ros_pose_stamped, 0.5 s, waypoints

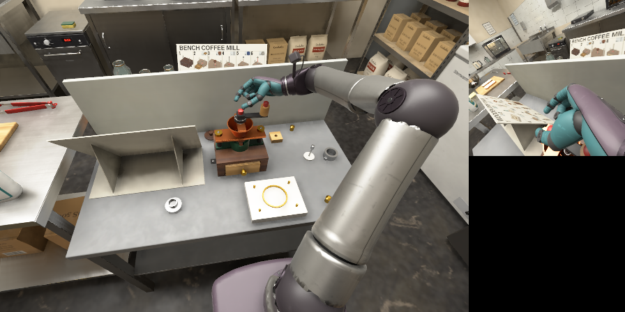R 602 27 1045, -32 82 -47, 93 36 0, 17, tips 15 24 124, 15 69 126, 6 43 75, -10 40 66, -21 39 60. Base. Head -9 50. Camera 19 141 1483, 63 -10 -77, -15 -99 0
pose: {position: {x: 0.6019, y: 0.0266, z: 1.0451}, orientation: {x: -0.486, y: -0.706, z: -0.291, w: 0.426}}
gripper: {position: 0.0171}
thumb: {thumb_x: 0.0152, thumb_y: 0.0240, thumb_z: 0.1244}
index: {index_x: 0.0152, index_y: 0.0689, index_z: 0.1256}
middle: {middle_x: 0.0064, middle_y: 0.0433, middle_z: 0.0748}
ring: {ring_x: -0.0096, ring_y: 0.0400, ring_z: 0.0664}
little: {little_x: -0.0212, little_y: 0.0393, little_z: 0.0597}
base: {forward: 0.0000, left: 0.0000, turn_left: 0.000}
head: {pan: -0.156, tilt: 0.873}

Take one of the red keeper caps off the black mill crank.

pose: {position: {x: 0.6012, y: 0.0249, z: 1.0110}, orientation: {x: -0.491, y: -0.700, z: -0.298, w: 0.424}}
gripper: {position: 0.0168}
thumb: {thumb_x: 0.0153, thumb_y: 0.0248, thumb_z: 0.1249}
index: {index_x: 0.0149, index_y: 0.0692, index_z: 0.1258}
middle: {middle_x: 0.0064, middle_y: 0.0432, middle_z: 0.0749}
ring: {ring_x: -0.0096, ring_y: 0.0400, ring_z: 0.0665}
little: {little_x: -0.0209, little_y: 0.0396, little_z: 0.0593}
base: {forward: 0.0001, left: -0.0001, turn_left: 0.000}
